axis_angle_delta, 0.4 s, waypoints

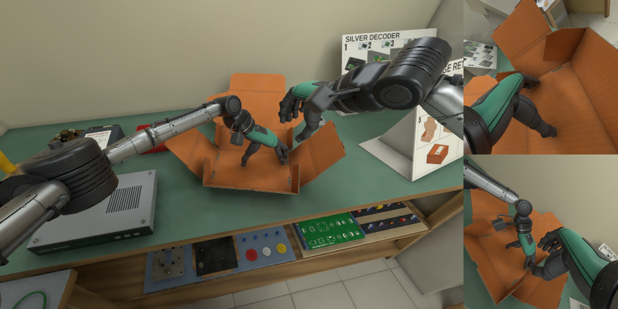R 524 -75 199, 21 13 -97, 84 48 24, 43, tips 15 18 124, 21 76 125, 4 76 126, -12 77 121, -28 79 109. L 593 -29 13, 0 -2 -100, -18 98 -3, 96, tips 15 15 121, 21 -107 124, 4 -109 123, -12 -110 120, -28 -107 100. Base. Head 7 34. Camera 153 11 454, 72 10 -68, 12 -99 -2

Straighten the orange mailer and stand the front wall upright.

right position: -7.5 3.4 -7.3; rotation: -0.16 0.35 -0.92 20.4; gripper: 4.3; thumb: 0.0 -0.1 0.1; index: 0.0 0.0 0.1; ring: 0.0 0.1 0.0; little: 0.0 0.0 0.0
left position: -0.1 0.1 -0.7; rotation: 0.87 0.45 0.19 1.3; thumb: 0.1 0.0 0.0; index: 0.0 -0.2 -0.1; middle: -0.2 -0.1 0.0; ring: 0.0 0.1 0.0; little: 0.0 0.0 0.0
base: 0.0 0.0 0.0
head: -0.1 0.0
